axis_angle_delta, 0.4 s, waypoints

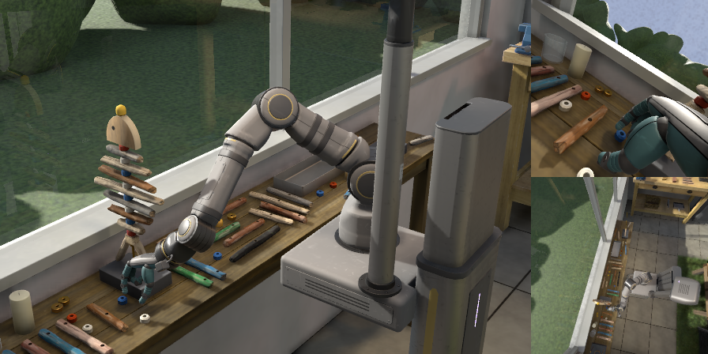R 396 421 55, 12 31 -94, 99 3 13, 24, tips 13 14 104, 13 65 105, 6 37 62. Base. Camera -632 1318 957, 54 -73 -42, -80 -60 0

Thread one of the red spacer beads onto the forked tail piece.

position: 8.1 8.4 -1.8; rotation: 0.75 0.31 -0.58 19.9; gripper: 2.4; thumb: 0.0 0.0 0.0; index: 0.0 0.0 0.0; middle: 0.0 0.0 0.0
base: 0.0 0.0 0.0
